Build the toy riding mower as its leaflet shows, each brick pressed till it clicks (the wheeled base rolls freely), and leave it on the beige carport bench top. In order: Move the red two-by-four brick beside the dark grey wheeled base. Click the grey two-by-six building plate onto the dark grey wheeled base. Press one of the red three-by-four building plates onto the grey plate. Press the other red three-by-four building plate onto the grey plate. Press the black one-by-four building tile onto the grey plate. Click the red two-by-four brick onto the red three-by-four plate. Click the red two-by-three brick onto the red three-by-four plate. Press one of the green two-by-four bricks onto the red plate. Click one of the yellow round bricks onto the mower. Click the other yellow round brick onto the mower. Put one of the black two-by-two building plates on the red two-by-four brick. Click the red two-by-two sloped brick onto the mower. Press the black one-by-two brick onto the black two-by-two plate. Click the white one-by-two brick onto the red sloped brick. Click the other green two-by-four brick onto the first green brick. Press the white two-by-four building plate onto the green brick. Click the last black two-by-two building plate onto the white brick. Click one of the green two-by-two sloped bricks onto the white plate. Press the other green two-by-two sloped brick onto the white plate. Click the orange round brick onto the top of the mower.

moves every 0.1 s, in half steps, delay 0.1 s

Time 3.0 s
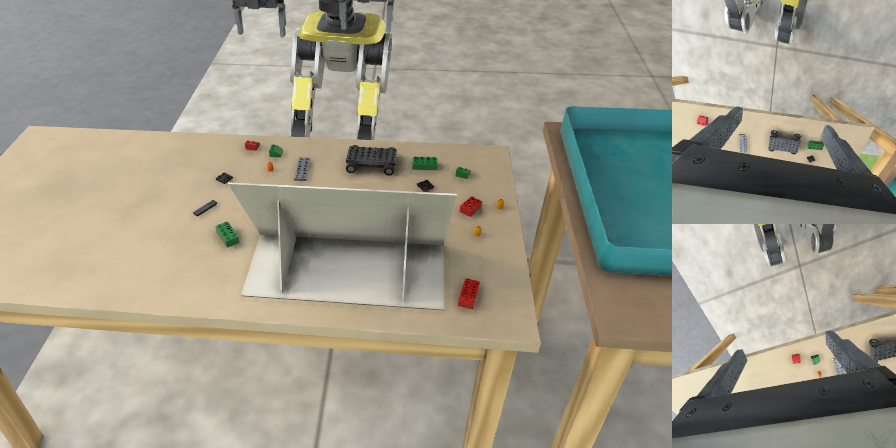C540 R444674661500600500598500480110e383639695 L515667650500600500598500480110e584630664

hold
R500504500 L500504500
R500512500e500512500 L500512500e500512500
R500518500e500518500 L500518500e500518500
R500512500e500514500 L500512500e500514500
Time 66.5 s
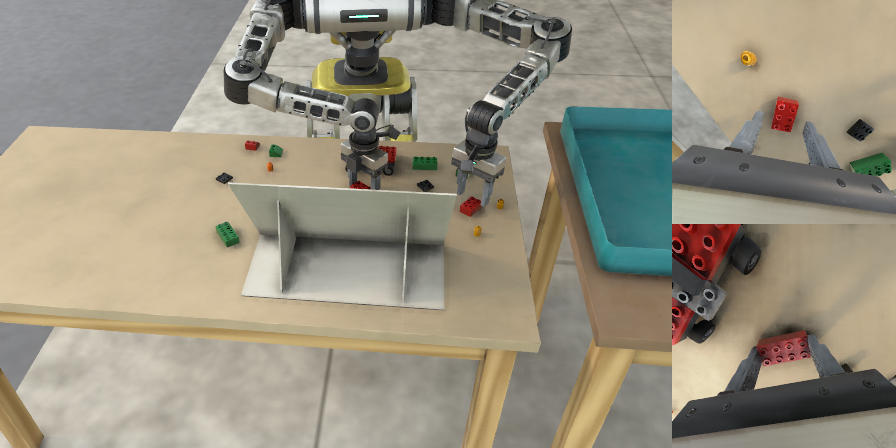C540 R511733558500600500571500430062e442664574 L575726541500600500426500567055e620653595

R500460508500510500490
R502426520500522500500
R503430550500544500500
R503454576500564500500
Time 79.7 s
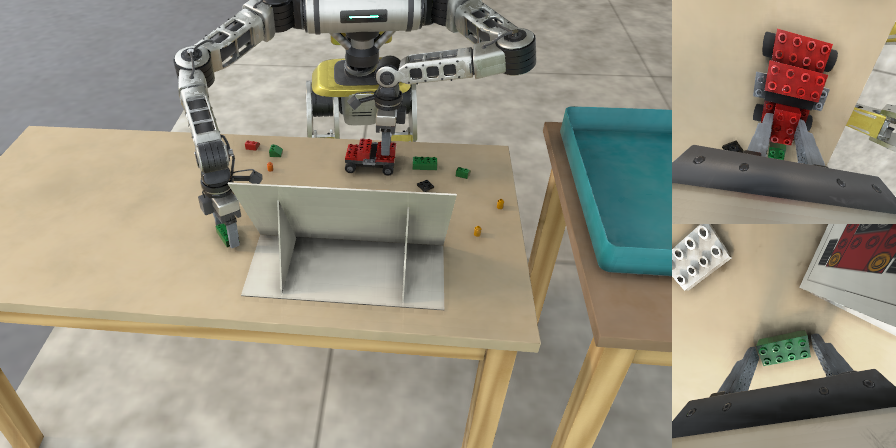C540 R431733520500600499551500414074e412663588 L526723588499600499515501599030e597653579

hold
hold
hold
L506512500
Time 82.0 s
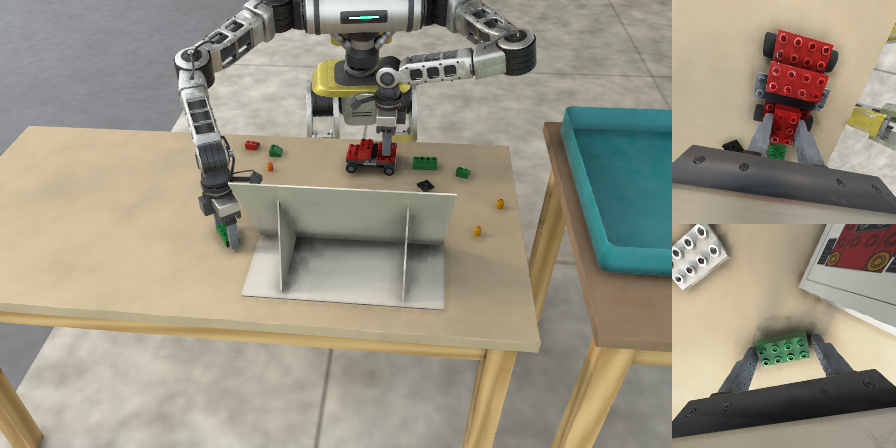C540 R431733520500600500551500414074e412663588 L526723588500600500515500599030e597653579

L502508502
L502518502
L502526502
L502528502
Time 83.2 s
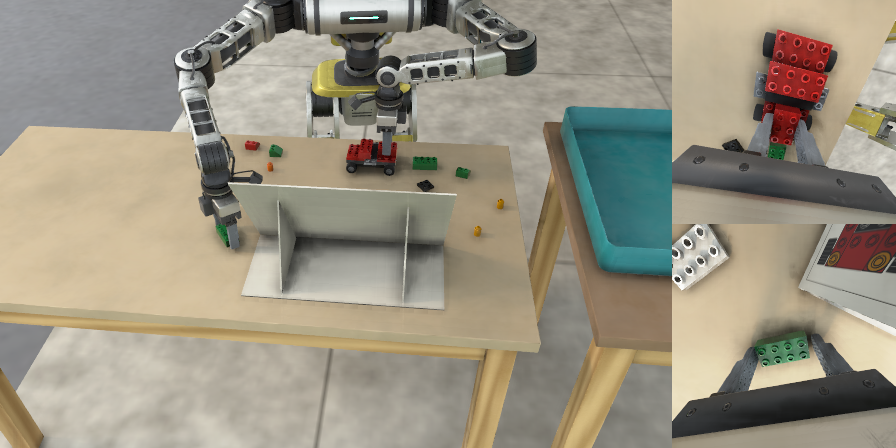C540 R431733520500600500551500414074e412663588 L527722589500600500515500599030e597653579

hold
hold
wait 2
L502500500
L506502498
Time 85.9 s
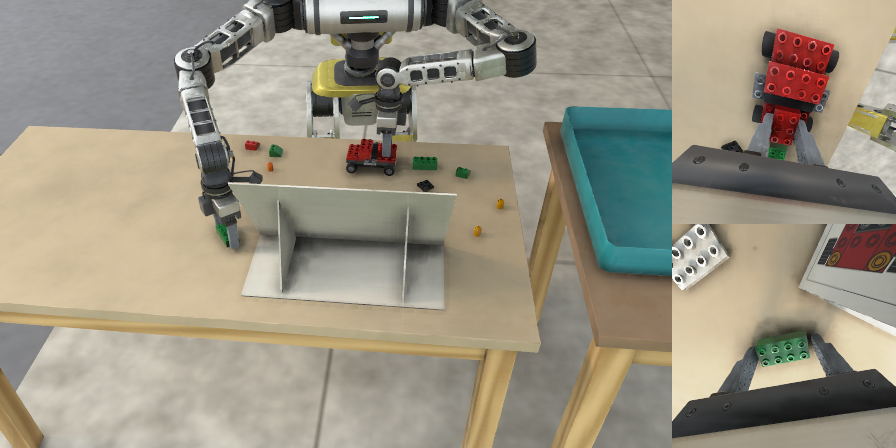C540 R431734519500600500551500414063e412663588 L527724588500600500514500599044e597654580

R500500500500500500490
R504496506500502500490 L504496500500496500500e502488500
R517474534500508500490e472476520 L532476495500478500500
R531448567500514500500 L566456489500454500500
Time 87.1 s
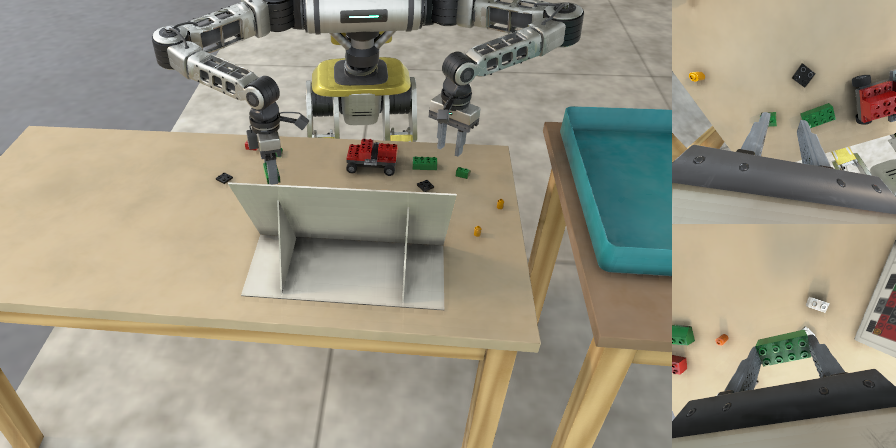C540 R460716561499600499520499402063e400655599 L568713567499600500415499553039e629649605

R597490582502524498500e541498455 L540518391500420498500
R599494578500522498500e555496445 L526520386500420498500
R605498572500522500500 L512526386498422498500
R607504566502524500500 L498532384498422500500
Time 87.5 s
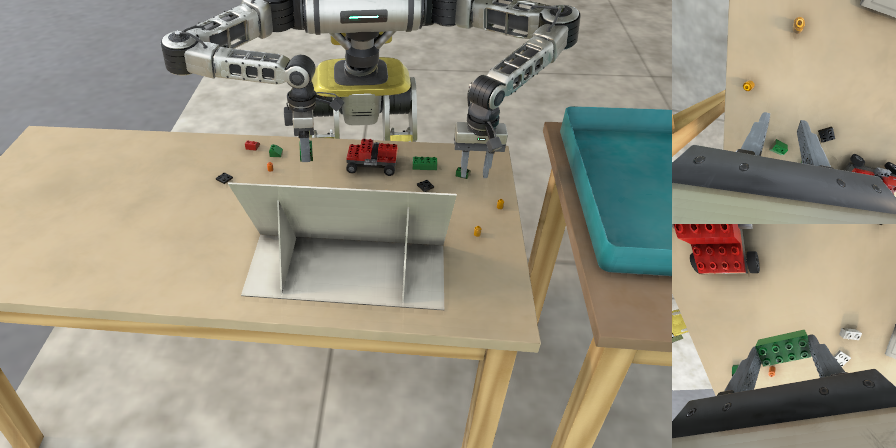C540 R481714579500600499503499400063e412655587 L577717543500600501400500494039e621649596

R611506558502524498500 L486536386498420500500
R605508552500522498500 L478536396498426498500
R565510531 L481530436498456498500
R522510510500504498500 L490522476498486498500
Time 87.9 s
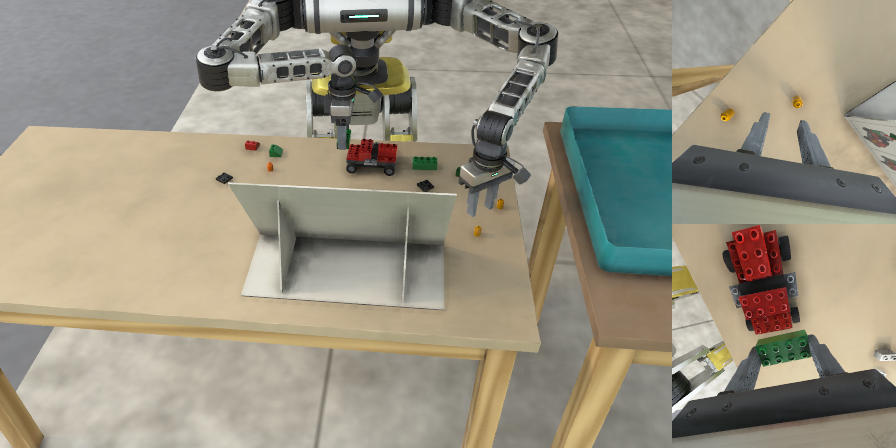C540 R503715591500600500487500401063e434658576 L575724521500600501418500442039e605654584

R502506500500502498500 L494512496
hold
hold
hold
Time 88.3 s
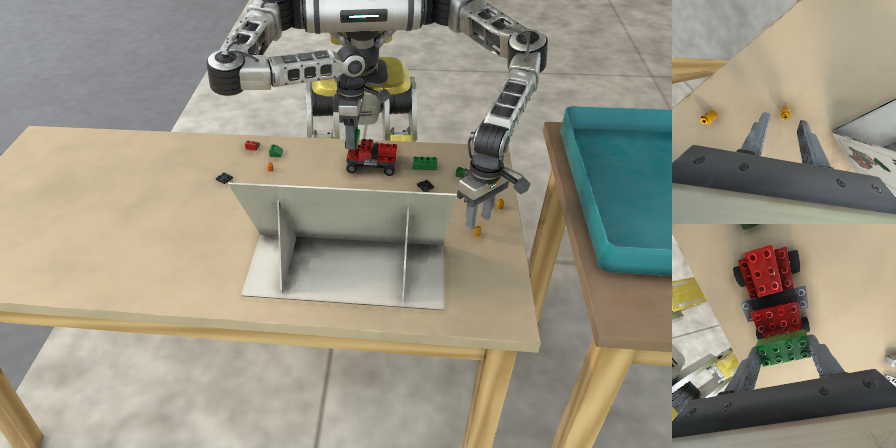C540 R504717591500600500485500401063e434659576 L574726520500600500420500440039e604655583

hold
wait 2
R500510500 L500512500
R500520500 L500526498
R500522500 L498530498
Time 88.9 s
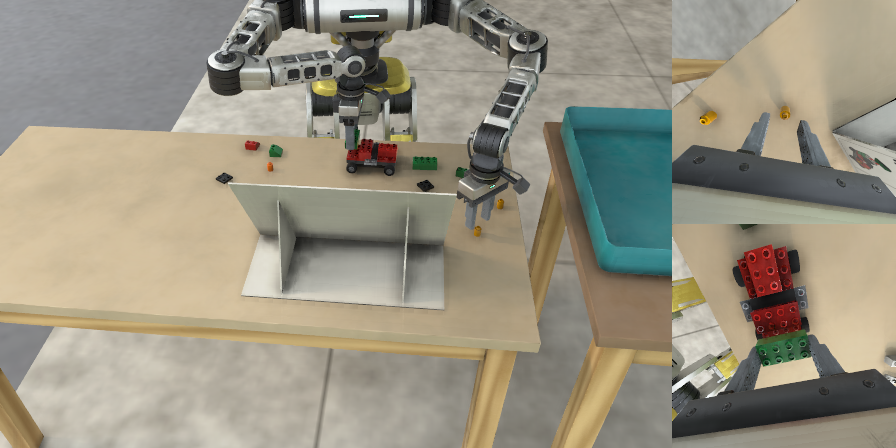C540 R504717591500600500485500401063e434660576 L574727520500600500420500441039e604656583

R502520498500502500500 L498524500
R504516498 L500516500
R506512500 L500510500
R504506500
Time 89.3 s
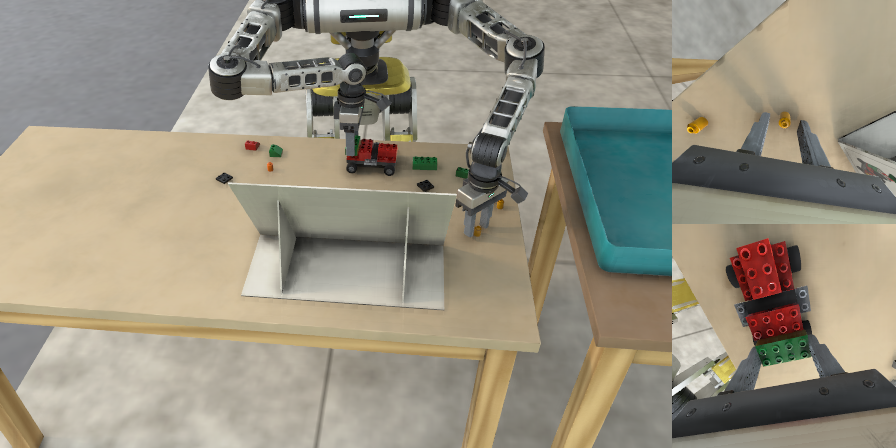C540 R505722591500600500485500401063e435662576 L574733519500600500420500441039e603659583

R500504500
R500504502
R500506504
hold
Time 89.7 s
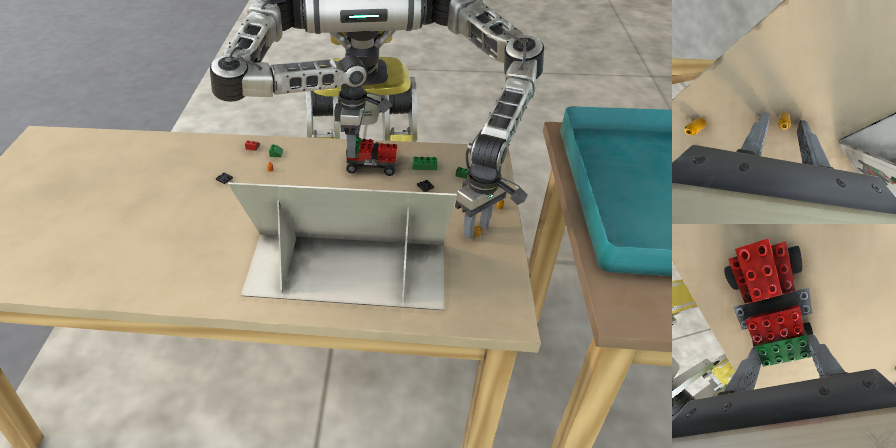C540 R505723591500600500485500401063e435663576 L574733519500600500419500441039e603659583

R500508500
R500520500
R500530500
R496532500
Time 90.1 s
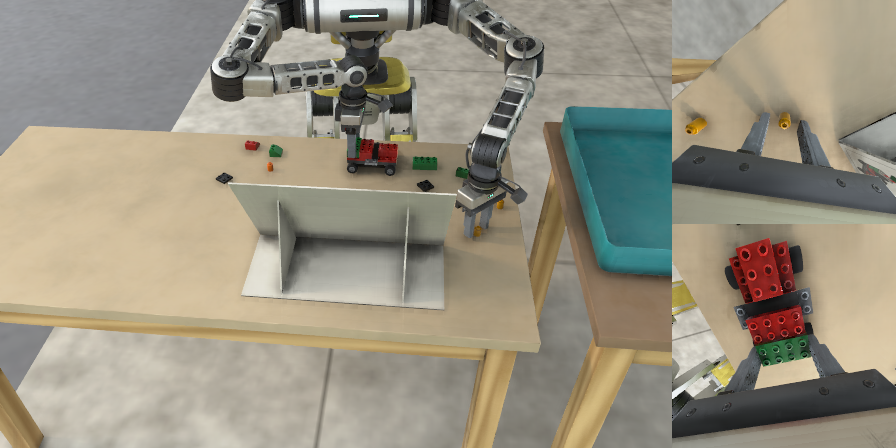C540 R506723591501600500485500401063e435663576 L574733520500600500420500441039e603658583

R494534502
L500502498
hold
hold
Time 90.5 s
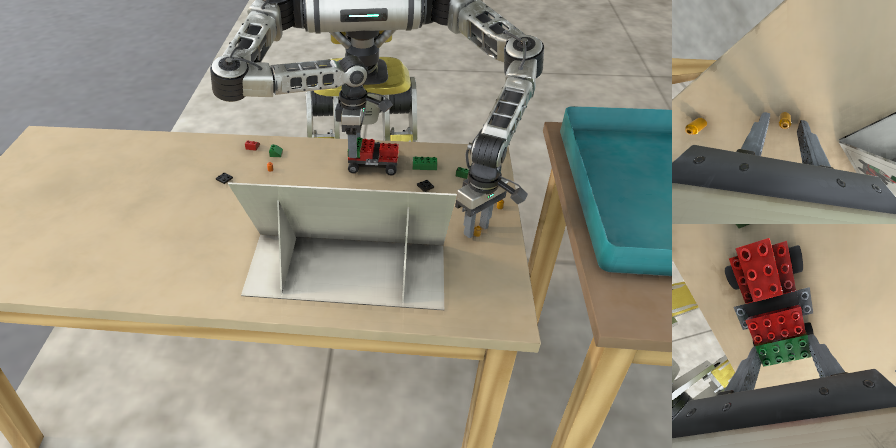C540 R506723591502600500485500401063e435663576 L574733520500600500420500441039e603659583

hold
R494514502
R494498502e504492498
R498496500e504490498
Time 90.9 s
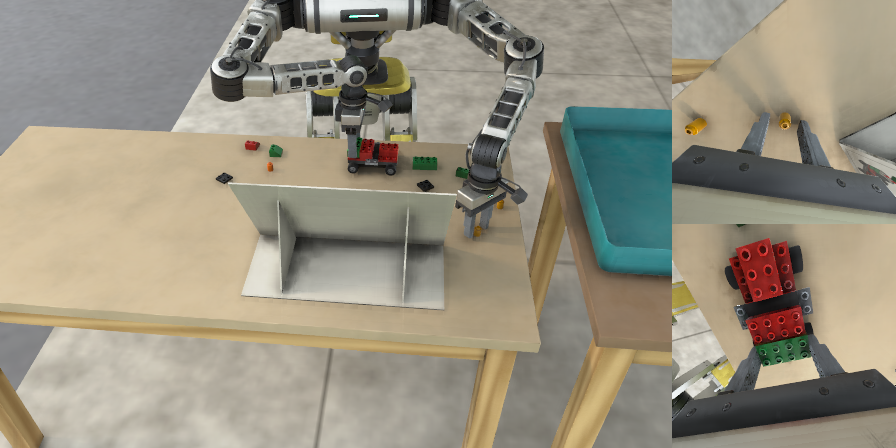C540 R505723591500600500485500401063e435663576 L574733519500600500419500441039e603659583

R500496500
hold
hold
hold
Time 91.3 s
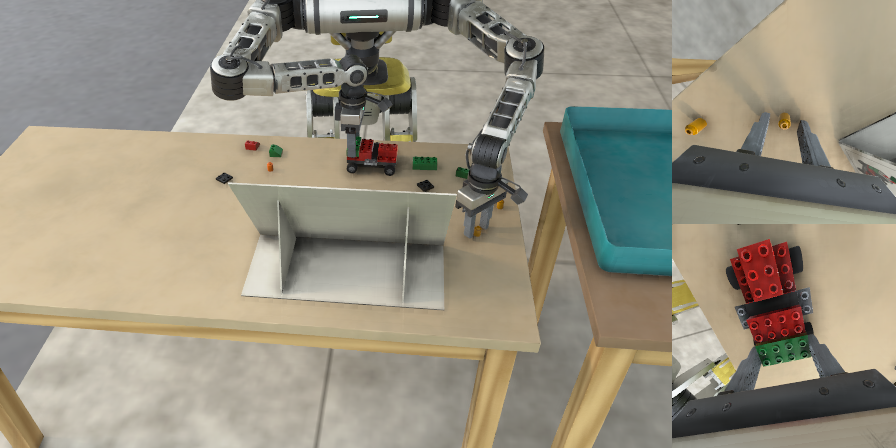C540 R505722591500600500485500401063e435662576 L574733519500600500420500441039e603659583

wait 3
R500502502
hold
R500504500
R500504500
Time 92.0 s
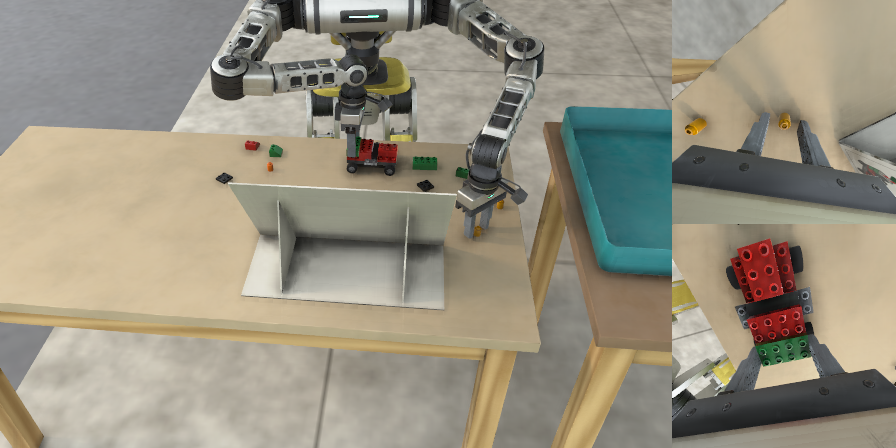C540 R505723592500600500485500401063e435662576 L574733519500600500420500441039e603659583

R500504500
R500504500
R500508500
R500520500
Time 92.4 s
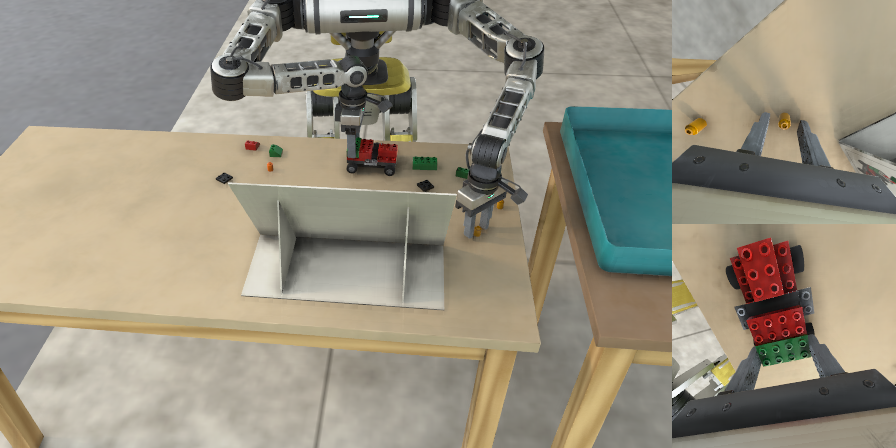C540 R505723592500600500485500401063e435662576 L574733519500600500420500441039e603659583

R498530500
R496532502
hold
hold
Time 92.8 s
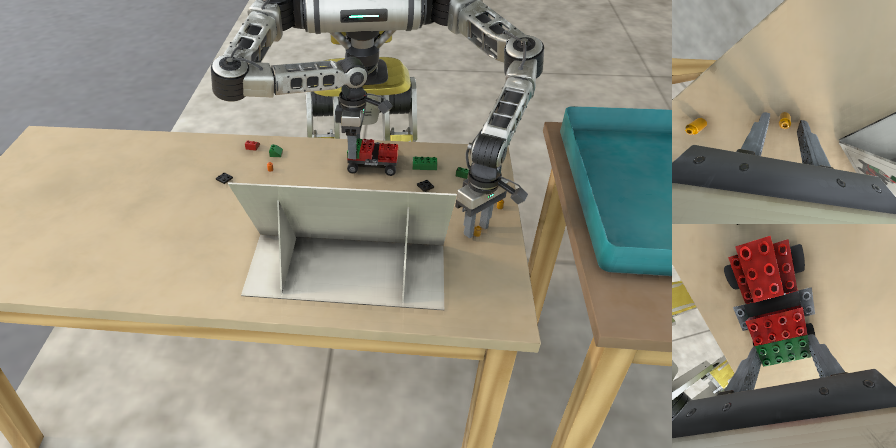C540 R506724591501600499485500401063e435663576 L574733520500600500420500441039e603659583

R496514500
R496504500502500502514
R498500500502500502511
R500500500500500500500
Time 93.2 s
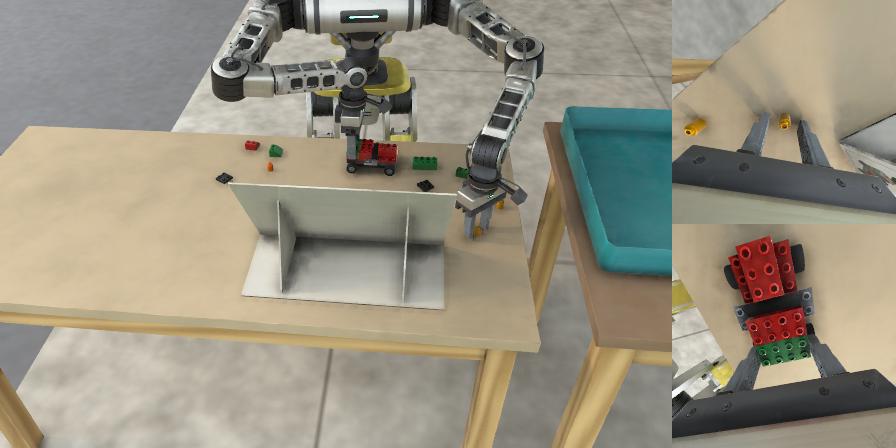C540 R505724591500600500485500401074e435663576 L574733519500600500419500441039e603659583

hold
R500494500
R500470500
R500446500
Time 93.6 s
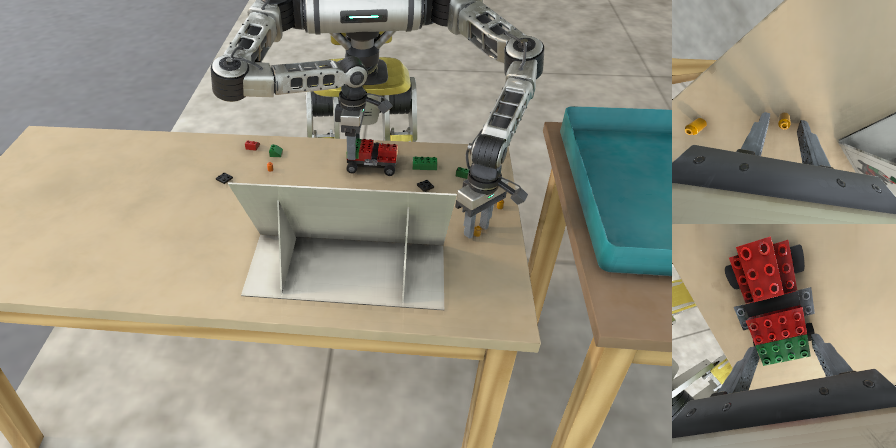C540 R505723592500600500485500401074e435663576 L574733519500600500420500441039e603659583

R500458500
hold
hold
R500502500500500500464
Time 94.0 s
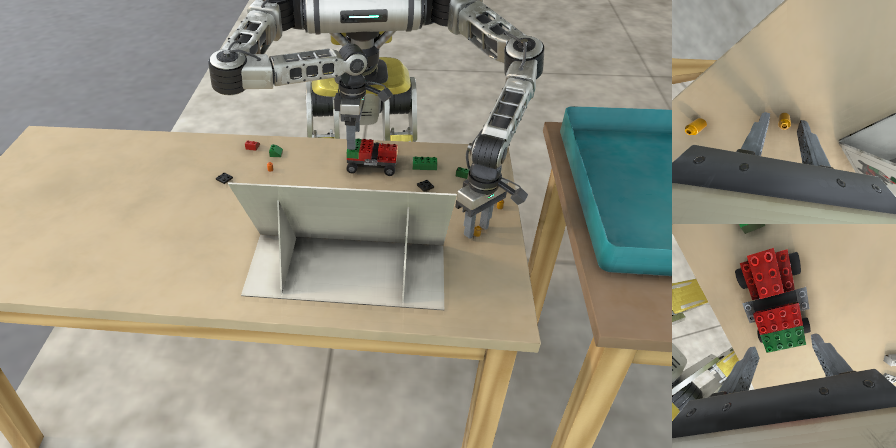C540 R505716592500600500485500401074e435658575 L574733519500600500420500441039e603659583

hold
hold
hold
hold
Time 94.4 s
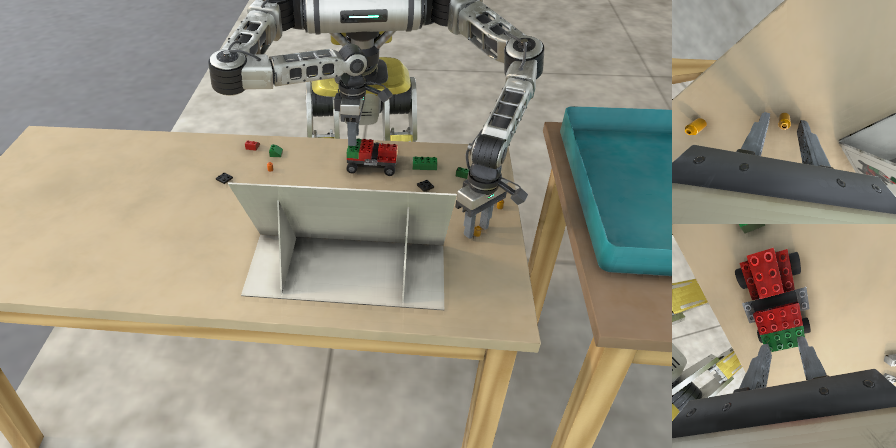C540 R505716592500600500485500401038e435659575 L574733519500600500420500441039e603659583

R502508500500498500500
R504516500
R502524498
R500528498
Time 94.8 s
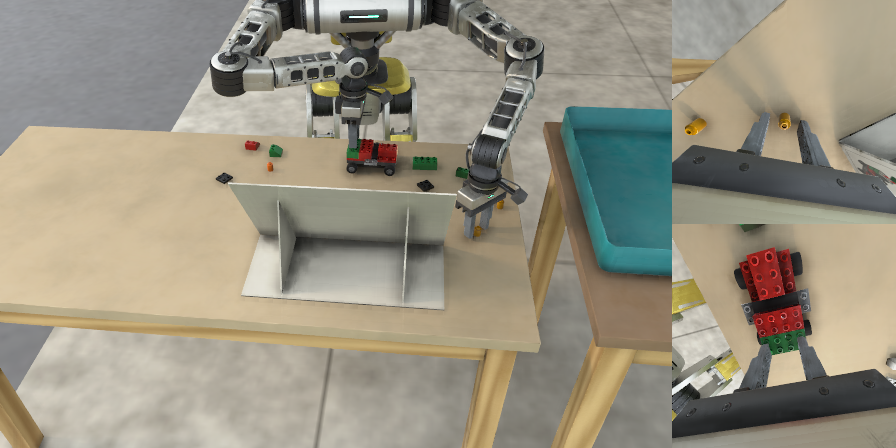C540 R506719591500600500486500401038e435660575 L574733519500600500420500441039e603659583

R500524500
R498532500
hold
hold
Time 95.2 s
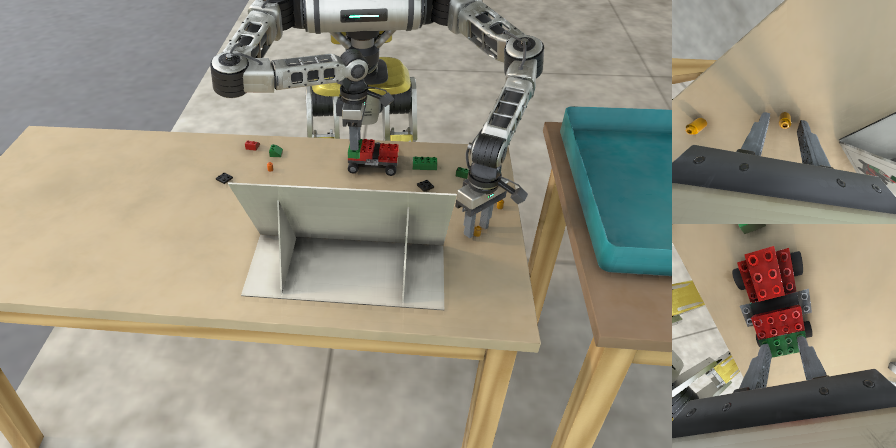C540 R506719591501600500486500401038e435661575 L574733520500600500420500441039e603659583

hold
hold
R494504502
R494480502 L500500498500500500461
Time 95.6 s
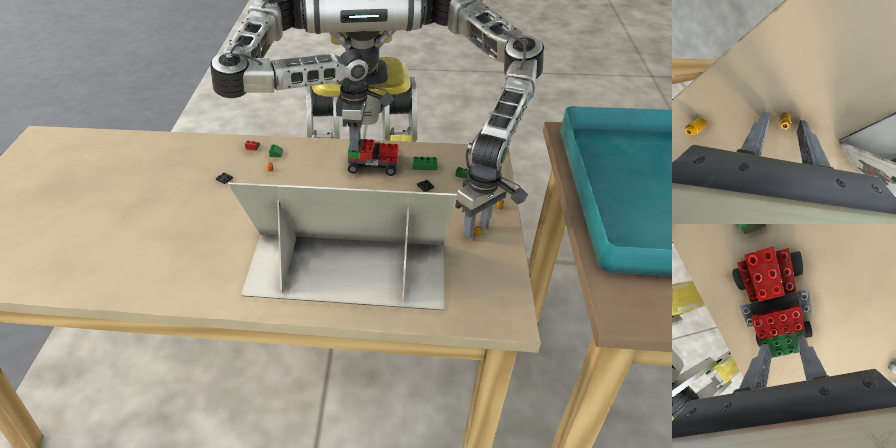C540 R506719592500600500486500401038e435661575 L574733519500600500419500441039e603659583

R500476500
R500486500
hold
R500498500 L500496500
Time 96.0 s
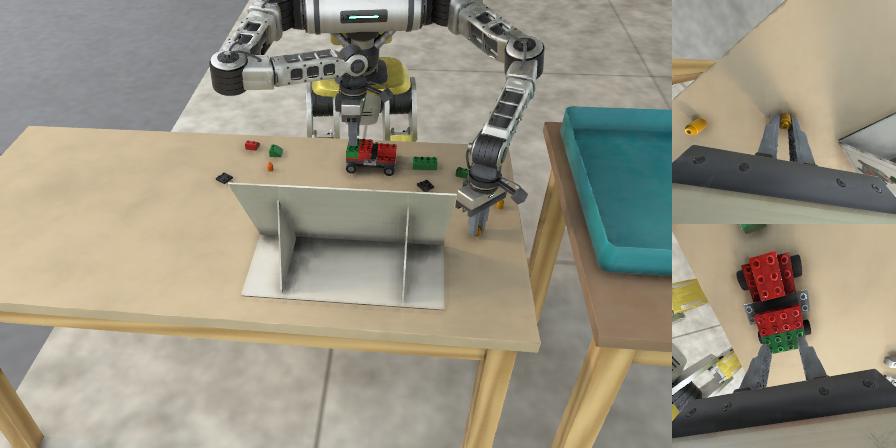C540 R506716592500600500486500401038e435659575 L574733519500600500420500441014e603659583

R500490500 L500470500
R500482500 L500446500
L500460500
R500496500 L500488500
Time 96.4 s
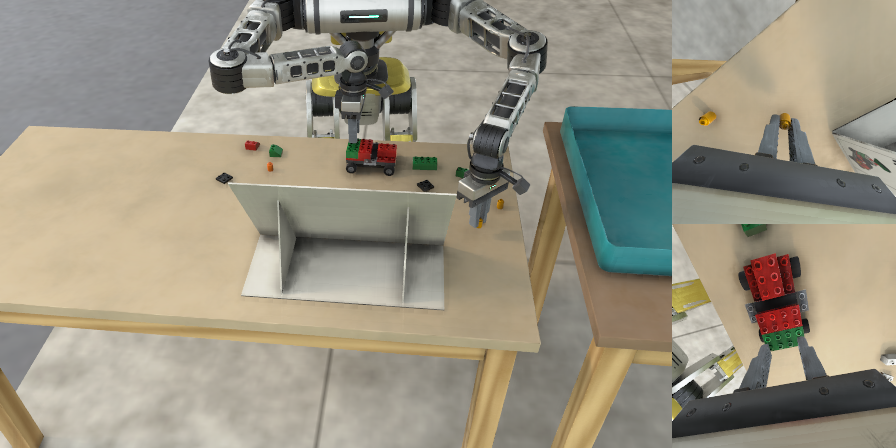C540 R506714592500600500486500401038e435658575 L574725519500600500419500441014e604656583

L500500500
hold
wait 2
B497500495
B488500481
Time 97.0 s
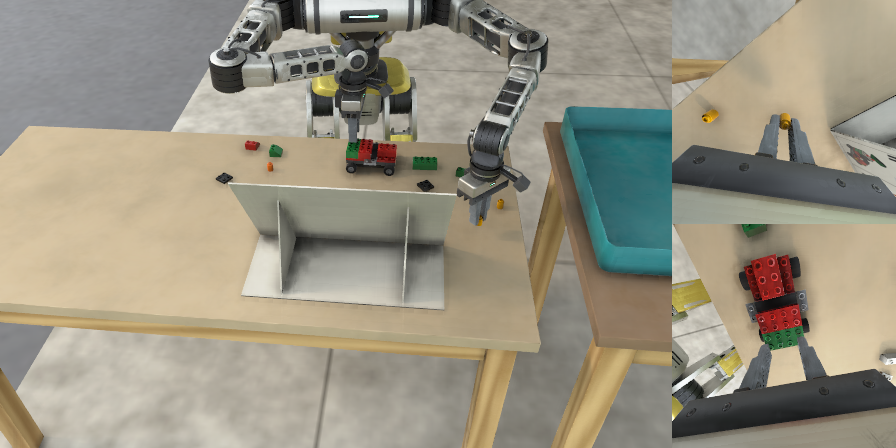C540 R506713592500600500486500401038e435657576 L574725519500600500419500441014e604655583

B477501465
R498500502 L496498502 B471501457
B474501461
B485500476
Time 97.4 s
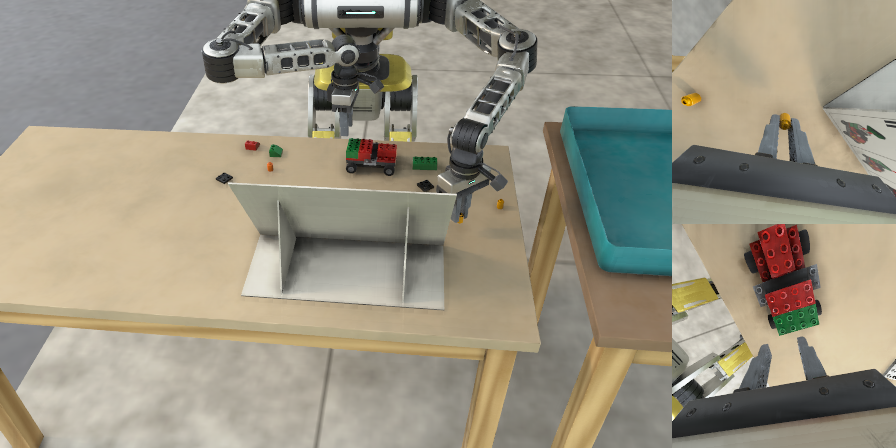C540 R499713603500600500475500403038e426657596 L559725524500600500414500449014e595655584

L502502498
L504502498
hold
hold
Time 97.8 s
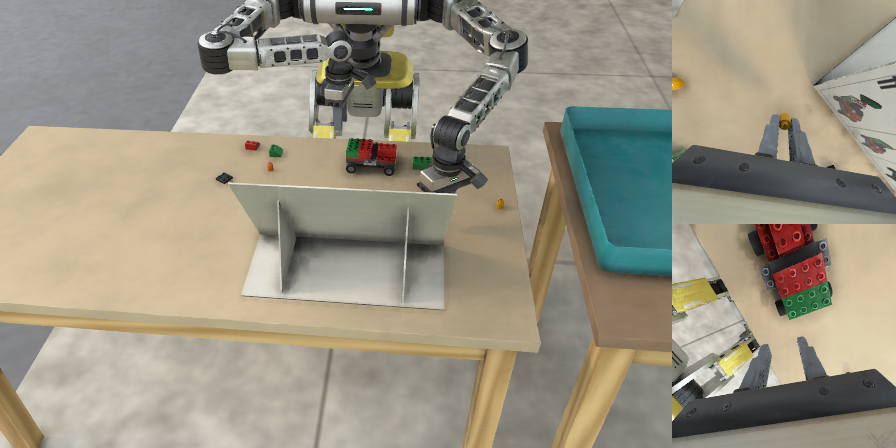C540 R497714605500600500473500404038e425657598 L556725525500600500412500452014e594655584

hold
hold
R450500482500506500518 L488474536500510500500
R399500463500514500500 L476450573500520500500
